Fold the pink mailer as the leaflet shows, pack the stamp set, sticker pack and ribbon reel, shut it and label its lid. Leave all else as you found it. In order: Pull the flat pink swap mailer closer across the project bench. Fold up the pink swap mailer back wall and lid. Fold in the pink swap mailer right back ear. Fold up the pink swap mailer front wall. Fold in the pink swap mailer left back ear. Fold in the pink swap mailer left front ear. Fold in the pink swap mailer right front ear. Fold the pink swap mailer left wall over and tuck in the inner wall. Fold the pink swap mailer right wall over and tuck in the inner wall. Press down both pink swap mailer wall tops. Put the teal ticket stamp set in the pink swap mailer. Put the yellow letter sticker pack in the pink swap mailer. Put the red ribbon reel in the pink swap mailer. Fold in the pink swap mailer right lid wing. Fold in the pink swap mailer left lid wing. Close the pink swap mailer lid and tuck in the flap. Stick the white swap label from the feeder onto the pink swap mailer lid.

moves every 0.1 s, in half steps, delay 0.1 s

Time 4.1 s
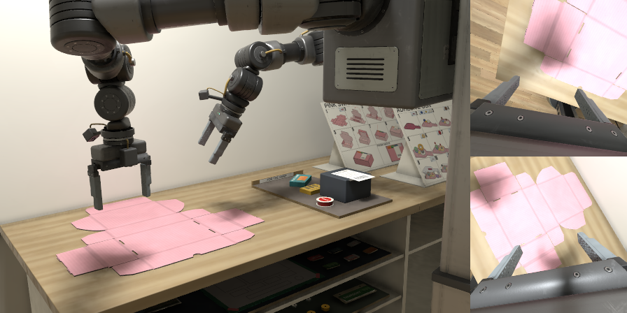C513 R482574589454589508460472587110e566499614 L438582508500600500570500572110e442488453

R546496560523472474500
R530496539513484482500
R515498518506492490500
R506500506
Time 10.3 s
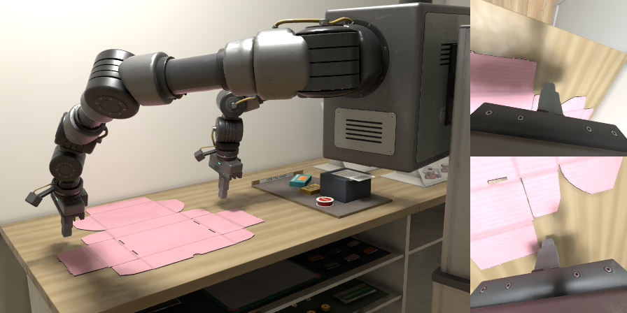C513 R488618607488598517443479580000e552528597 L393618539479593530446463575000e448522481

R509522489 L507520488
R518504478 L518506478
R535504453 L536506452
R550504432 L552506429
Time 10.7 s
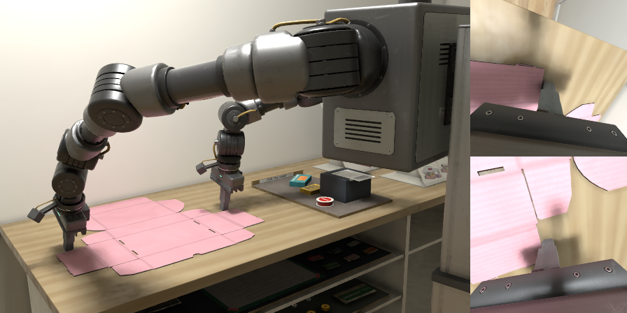C513 R490622605487598518443478579000e555529600 L395622536478593531446462575000e446521475

R558504418 L560506415
R559504416 L560506415
R554504425 L557506420
R549504434e505504503 L552506429e495498415
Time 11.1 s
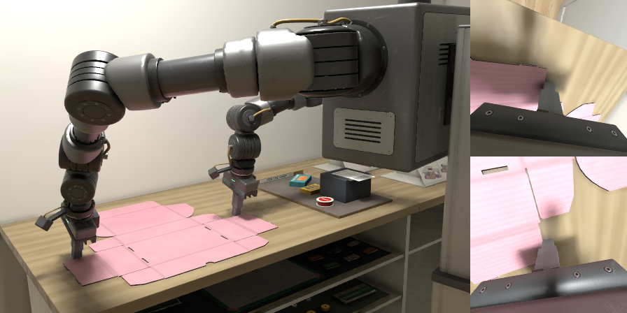C513 R501622590487597519443477579000e559531605 L406622522477592531446461575000e442515456

R543504440e497494498 L545506436
R537504445e490484494 L538506444
R532504454e488482493 L532506454
R524500468 L525502466
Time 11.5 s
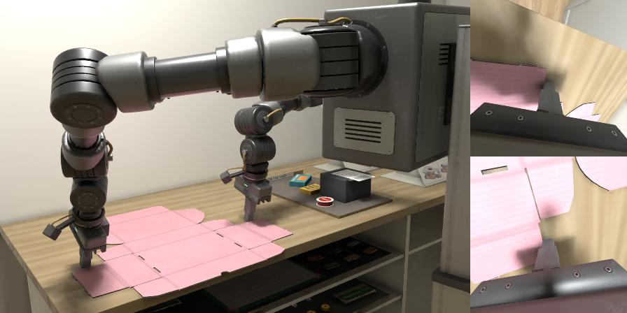C513 R509622579487598518443478579000e557528604 L413622511477592531446461575000e443515444

R510480487e499492502 L513482482
R495462504497500501500 L516464493498500496500
R476462521488504512500 L562460490498502485500
R468474530482506522500 L619472476497502475500e507492453
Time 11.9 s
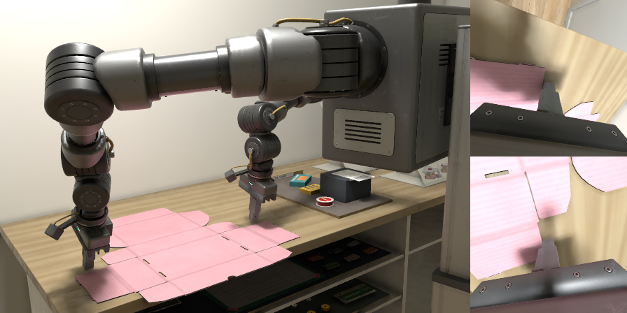C513 R510617577487598516443479579000e559526606 L417617507479593530445463575000e443511439

R462482536479508527500 L646482466495504469500
R462486533479508527500 L648486467495504469500
R459490534479508527500 L644494465494504466500
R459494534478508529500 L641498467494504466500
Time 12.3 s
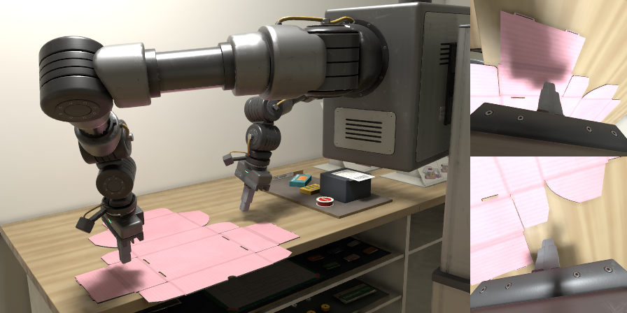C513 R502614583470595504451481585000e570527617 L446614501499596528441477577000e444511430

R460498532478508529500 L632500469494504466500
R463502531478508529500 L629502472494504466500
R464506530478508529500 L623506473494502466500e500510500
R466508529478506529500 L612512476495502465500
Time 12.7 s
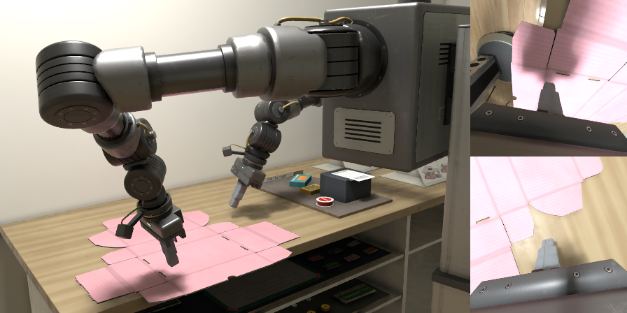C513 R494614590452587492460486590000e581534622 L472614495522595524440494579000e445514428

R467512527480508530500 L592518483494504466500
R467514527480508530500 L574526486495504469500
R470516524478508529500 L543530495498502480500
R473516521478508529500 L515532498
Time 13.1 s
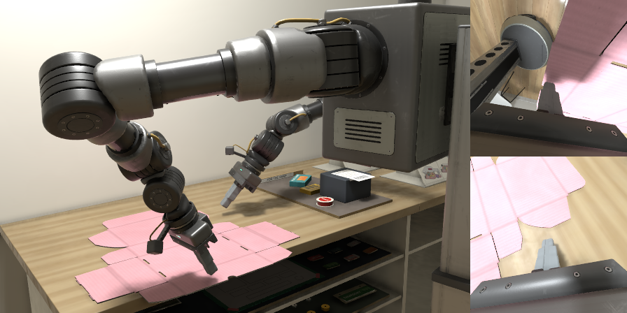C513 R487616596435574484467492594000e590543623 L490618491542588520442510581000e445519431

R478516517478508529500 L500532500
R485514514482508526500 L498530499
R490508508488504516500 L498520499
R487504499495502509500
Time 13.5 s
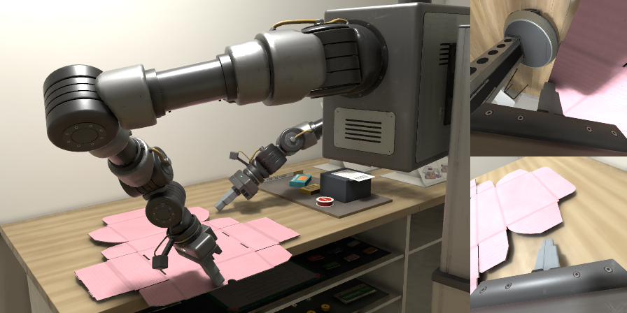C513 R483619599422559478473499596000e595552621 L490624491544588520442511581000e445522432

R450498482495500516500
R415496468492500530500
R392486459487500546500
R400478464486500550500 L498500499
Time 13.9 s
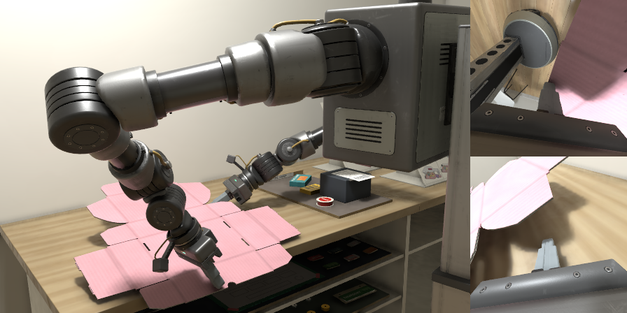C513 R472618595414545475472500596000e586560611 L490624491544588520442511581000e445522432

R442482477491502534500 L498490499
L491474504504498500500e504490474
R498498499 L462446521523488497500e516484430
L432430541542478492500
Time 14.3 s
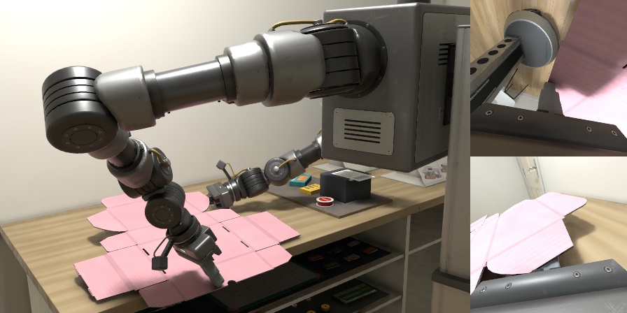C513 R461616591407526474473500596000e581565603 L490622491544587521441510580000e445521430

L408442552553472490500
L400472554556470489500
L411508547557470487500
L434532537553472490500
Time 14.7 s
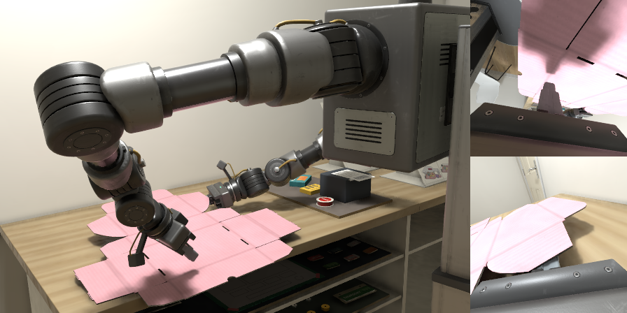C513 R461616591407526474473500596000e581565603 L471611502542569559427488567000e451522413

L465546519534482494500
L488548504
L500544500
L503538499
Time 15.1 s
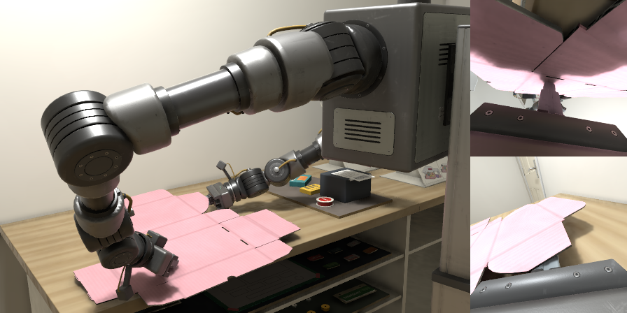C513 R461616591407526474473500596000e581565603 L465619505538554575420479556000e452530414

hold
hold
hold
hold
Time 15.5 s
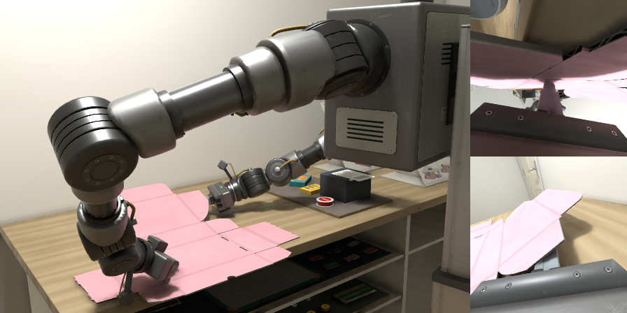C513 R462616591407526474473500596000e581565603 L465620506538552577420477555000e453532415

R490462485497490510500
R489426468494478518500
R502402450493468519500
R523402434494464515500 L502530492
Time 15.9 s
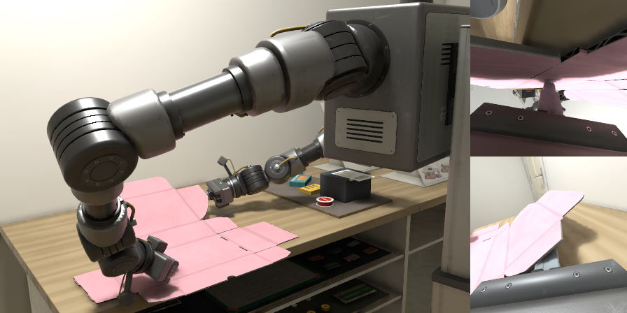C513 R461606587408518465464500593000e582562606 L465620506537551577420476555000e453532415

R545406417495464509500
R560414403495466504500
R574432391496476502500
R582450381
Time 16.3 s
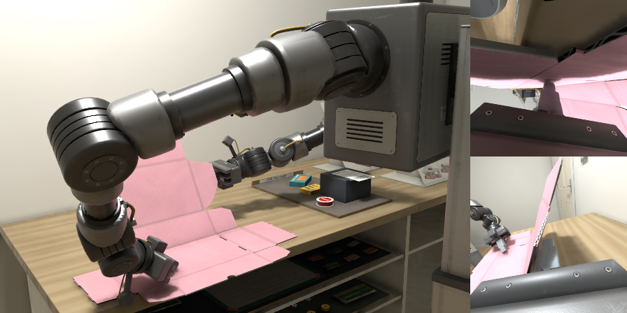C513 R471587570418511444443500582000e589556616 L464620506537551577420476555000e453532415

R586478375
R586500375
R582528381
R569542397
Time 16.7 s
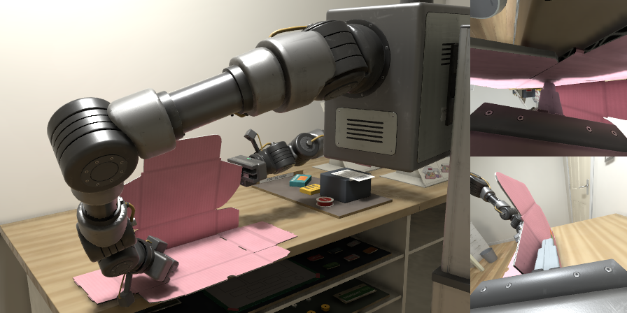C513 R489584545419510442442500581000e599563616 L464620506537551577420476555000e453532415

R541536436
hold
hold
R491500507501500498500
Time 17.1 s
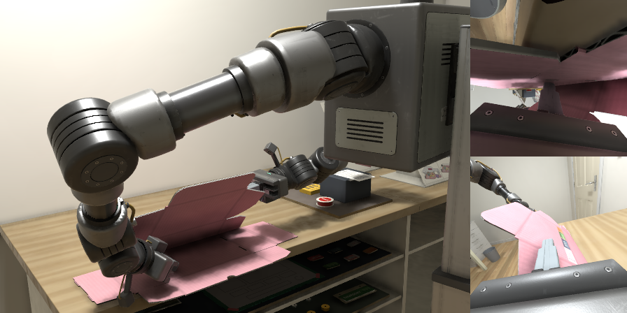C513 R497589535419510442441500581000e602568612 L465620506537551578420476554000e453532415

R468482539503500495500e481464524
R439462578505500491500e466432541
R419462612510500487500e456412546
R419482624513500482500e456414539
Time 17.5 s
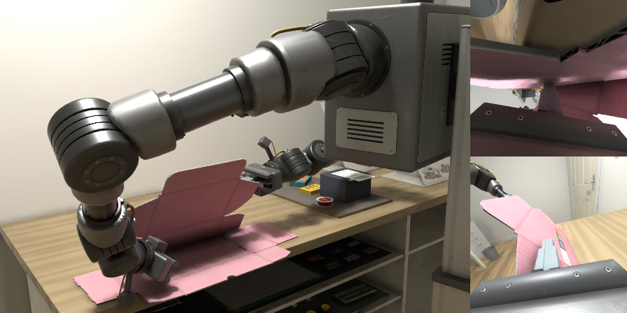C513 R490584544420514442441500581000e597557618 L465620506537551577420476554000e453532415

R429508627516500477500e457418530
R446528622518500474500
R476540618523500469500
R505546612524500468500
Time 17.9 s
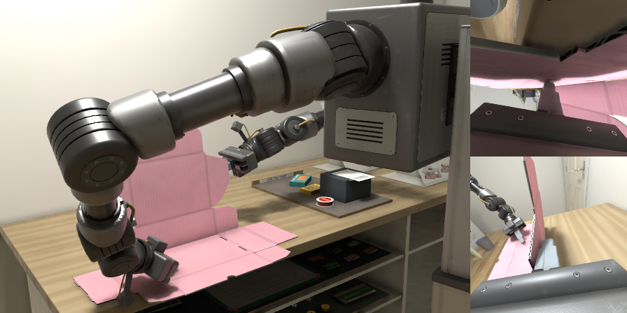C513 R478586569424533444441500581000e589542623 L465620506537551577420476555000e453532415

R537542606523502469500
R559540589518504474500
R580556541512514479500
R591576489508526486500
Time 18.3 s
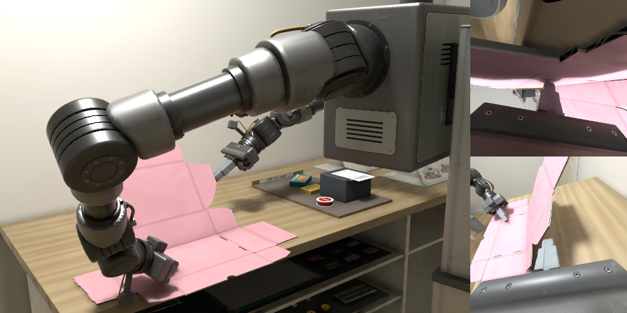C513 R487594589431555452443500582000e596534629 L465620506538551577420477555000e453532415

R579588461506536490500
R555582458505536491500
R525554473501524494500
hold
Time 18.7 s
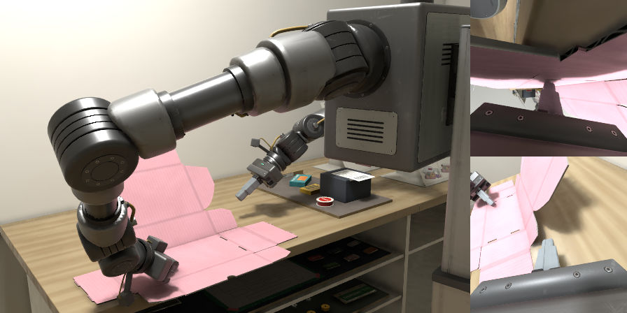C513 R502610582427561471463500593000e606546628 L465620506537551577420476555000e453532415

R496502500
R496502500
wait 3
R493504500
R490504501
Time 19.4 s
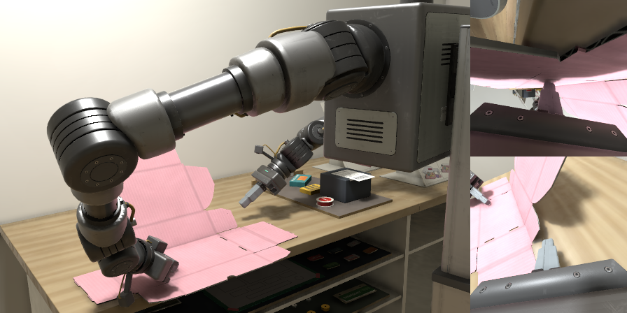C513 R502611582426561472465500594000e606546628 L465620506537551577420476555000e453532415

hold
hold
hold
R478532487500498500500
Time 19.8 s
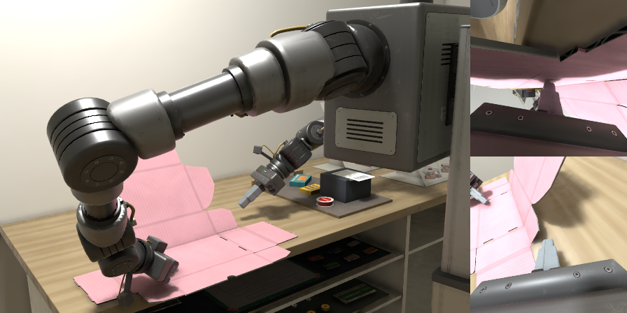C513 R502611582426561472465500593000e606546628 L465620506537551577420476555000e453532415

R457556474500496500500
R439552461
R436518459501498498500
R462476450502492497500
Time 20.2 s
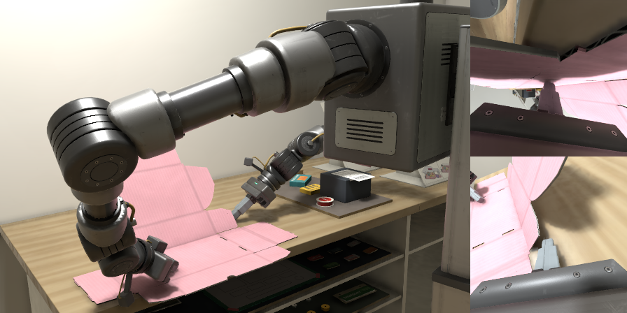C513 R492619575427562470462500593000e595552621 L465620506537551577420477555000e453532415

R493448442504486493500e461456507
R508448432507478488500e456446507
R506466431510476483500e443452494
R493486430519474483500e423454477
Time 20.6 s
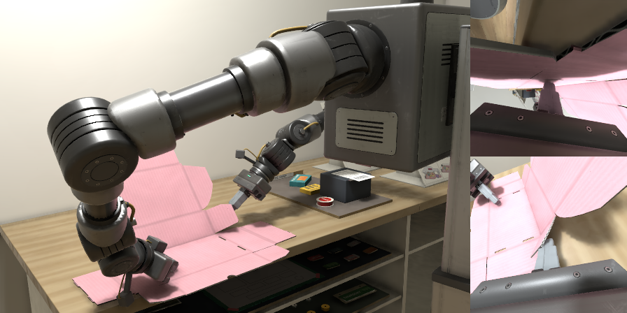C513 R492610563436568464451499587000e586543621 L464620506537551577420476555000e453532415

R475496429528474484500
R453506442532484486500
R438514459533496487500
R436524478532502489500
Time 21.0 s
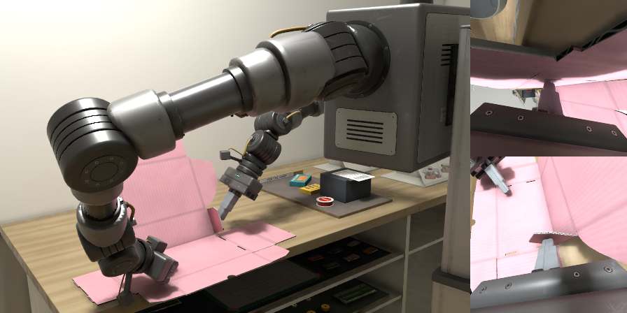C513 R485610551447580473441487579000e566535610 L464620506537551577420476555000e453532415

R442528491529504490500
R456526504519504492500
R475514506509502493500 L504526493
R505480503494502490500 L504506493
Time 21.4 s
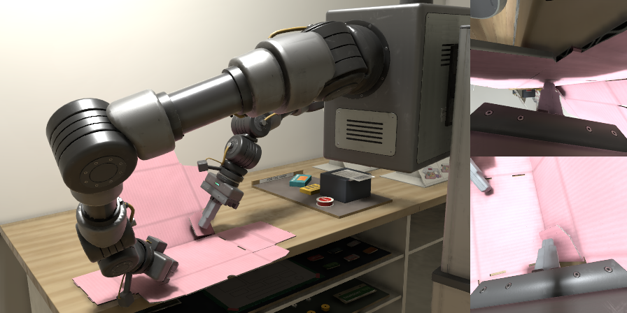C513 R476615551451586486441480578000e554533599 L464620506537551577420476555000e453532415

R528444489484500488500 L503484495487500502500
R536438456490500494500 L499482506471508513500e483458518
R535452421498498503540 L498490515450518526500
R534476399504498509540 L494500518437524532500
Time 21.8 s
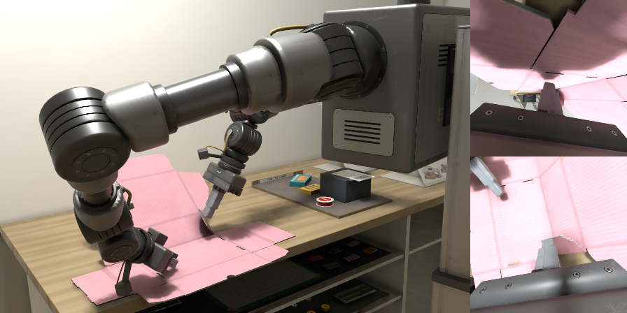C513 R482604543455587481440486579000e554528600 L464617507536568564424481562000e450525418

R532490400506500510540 L491506515434524533500
R531502405507500509540 L489508514436522534500
R531508409507500509540 L488508512438522533500
R533516417507498511540 L490510508459514522500
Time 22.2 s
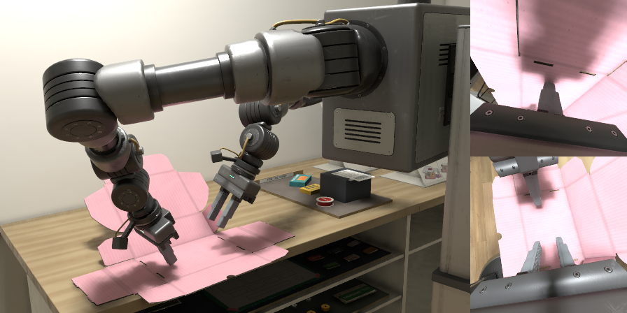C513 R488604523449585485441479578044e548530590 L462619510525594524438496578000e443517442

R532522419507498511540 L495514504
R530532427508498510540 L500522496
R523536434507500509537 L500522496e500504516
R518542455506500510500e502550462 Le500502512
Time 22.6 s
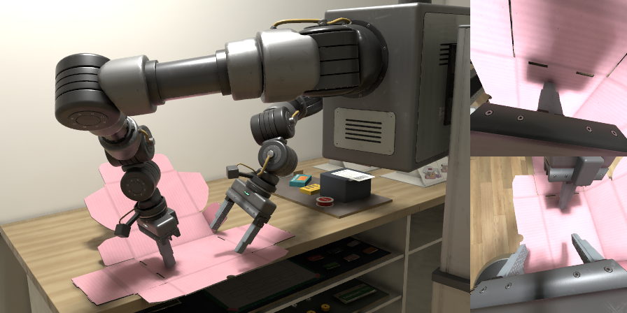C513 R494609508443581488442470576102e544537578 L462621510521596516440500580000e443517450

R514542476506500510500e515558479
R508530495e516542493 L500512500497500501500
R501514498
hold
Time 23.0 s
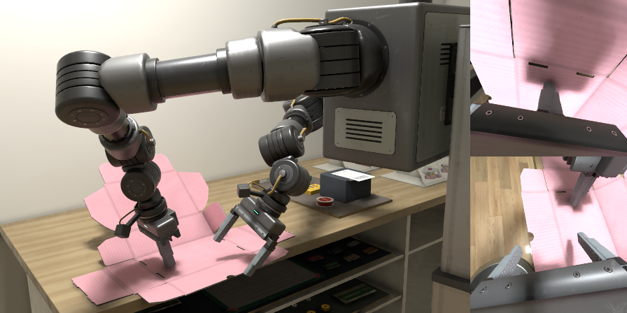C513 R496615505439579490444466575110e546545575 L462621510520597516440500580000e442516450

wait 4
R499500502
hold
R499500502
hold
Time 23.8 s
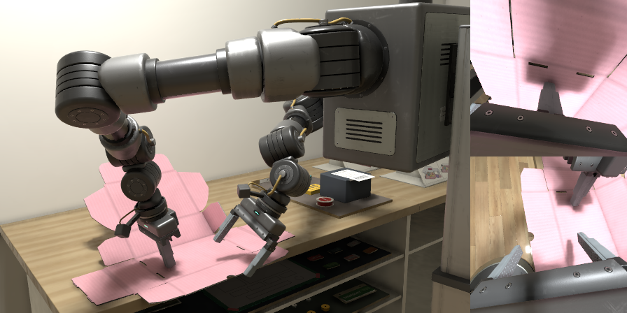C513 R496615505439579490444466575110e546545575 L462621510520597516440500580000e442516450

hold
R490534508500498500500e518526513
R482562519500496500500e525536520
R480554525500496500500e520524521
R482516522
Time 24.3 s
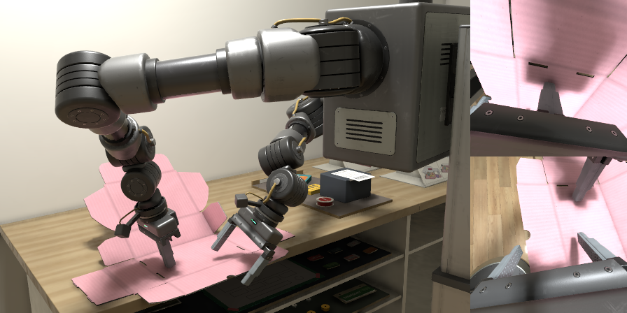C513 R494623508439579489443466574110e550549578 L462621510520597515440500580000e442516450

R487486513
R491468507
R492456509
R487450513
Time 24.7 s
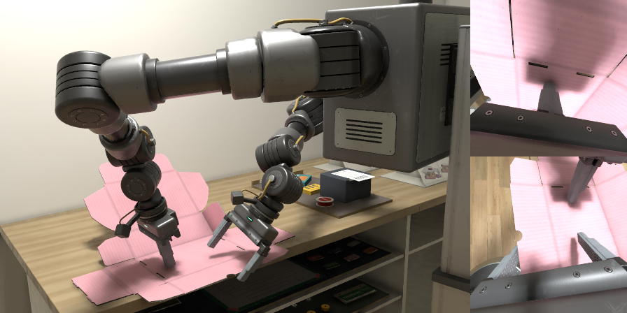C513 R492618510439579489442466574110e549546580 L462621510520597516440500580000e442516450

R477444526
R470444535498502499500
R459458550491502492500
R452476557479502485500
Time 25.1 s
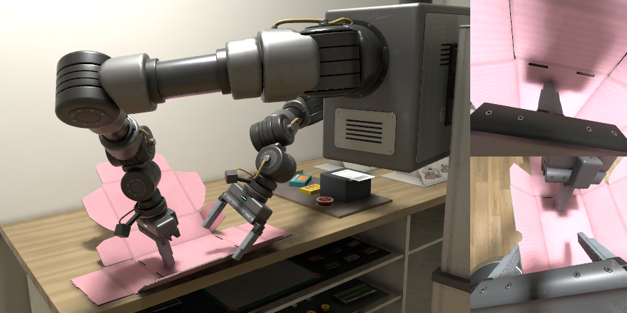C513 R488608515442580486440469574110e548539585 L461621510520597516440499580000e442516450

R450494561475502480500
R453510556473502479500
R460524548475502480500
R466530541478502482500
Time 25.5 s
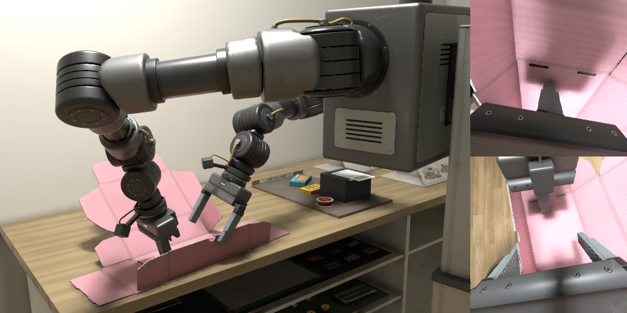C513 R480608525454584471438493578110e552538592 L461621510520597516440499580000e442516450

R478524529487502490500
hold
hold
R497506505502502501484
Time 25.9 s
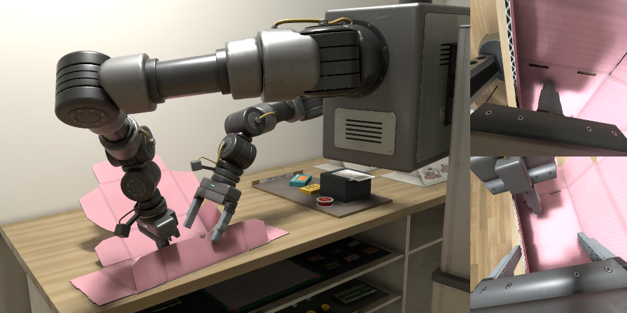C513 R477610528457584465438501578110e552539592 L461621510520597516440499580000e442516450

hold
hold
hold
R499504502503500499460
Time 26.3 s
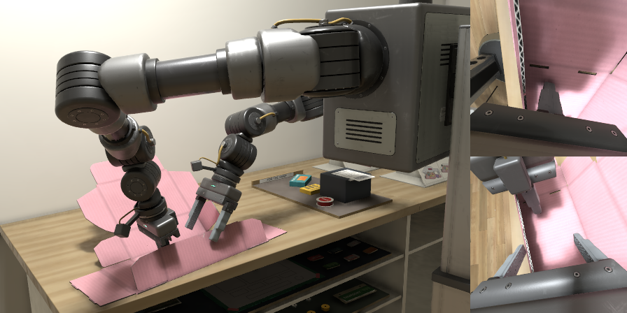C513 R477610528457583465438501579095e553539592 L461621510520597516440499580000e442516450

R514506485503500499460
R528508465502502501460
R538510453502502501460
R541510447502500501460
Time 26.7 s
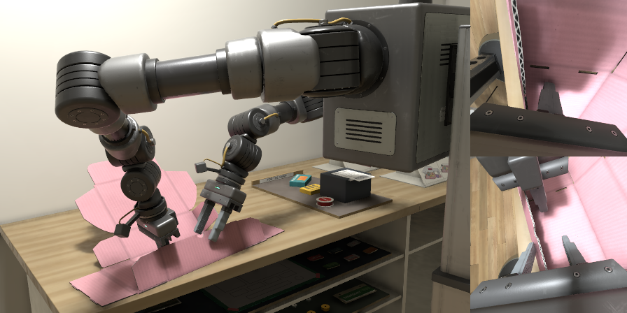C513 R482611522457584466439500579038e553541591 L461621511520597516440499580000e442516450

R541510447502500501462
R537510450500500500500 L505508496
R524508468 L505484496
R509506485 L501460498
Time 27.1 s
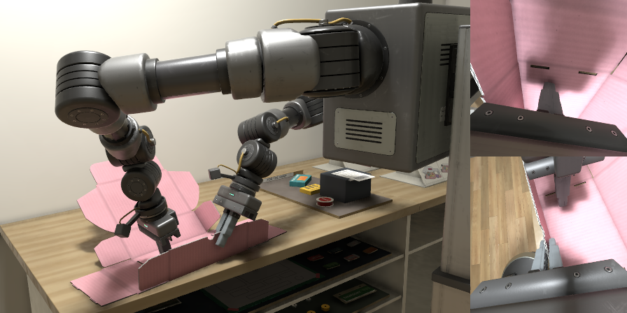C513 R489612514456584467439499579004e553544589 L462621510520597515440500580000e442516450

L501460503
L502480501
hold
hold
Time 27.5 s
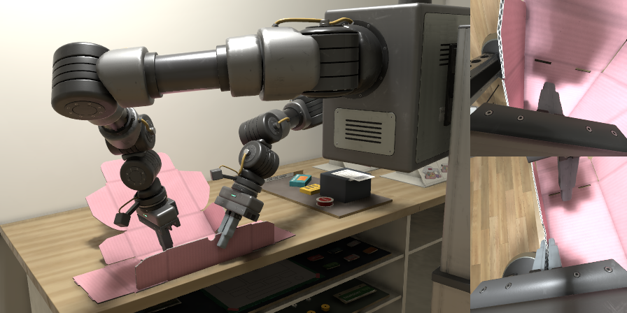C513 R489612513456584467439499579003e553544589 L462615510520597516440500580000e442513449

hold
R516506535499494497500 L463460515511492490500
R531506570499488497500 L423422531521482480500
R537506590501486498500 L392418545529476475500
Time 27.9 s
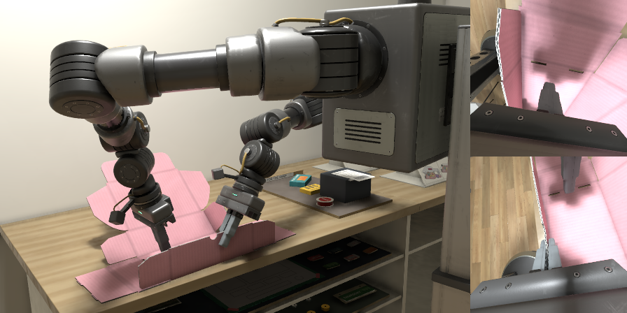C513 R492612519458584465435500576003e556543595 L455608513525594523435499576000e442510444

R534506583501488498500 L384448554529476475500
R529506573501490498500 L381486559528478477500
R523506563499490497500 L387518561528478477500
R518506548 L410550558528478477500
